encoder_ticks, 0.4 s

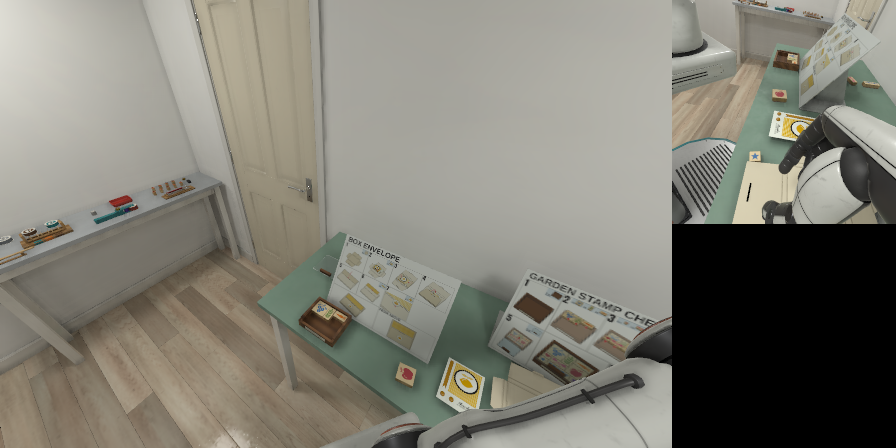R joints 99 41 87 -128 -109 93, 23 -442 136, -21 34 -92, 90 43 -5, 24, tips 21 35 177, 22 98 178, 9 61 105, -14 57 94, -30 56 84. Torso joints 581. Base. Camera 23 128 845, 78 -24 -57, -29 -96 0
3173,2512,3035,591,805,3109,24,21,35,177,22,98,178,9,61,105,-14,57,94,-30,56,84,581,0,0,2048

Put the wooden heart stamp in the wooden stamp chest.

3320,2605,2878,631,839,3118,24,22,34,177,22,99,178,9,61,106,-14,57,94,-30,56,85,581,0,0,2048
